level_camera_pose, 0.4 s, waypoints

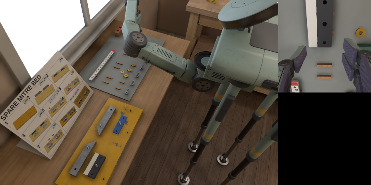R -29 920 1187, 0 100 -1, 91 0 -41, 62. Base. Camera 1007, 1 79 61, 100 -1 0
R493730547500600499591500459062 B500500500

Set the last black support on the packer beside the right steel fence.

R494736556499600500591501459062
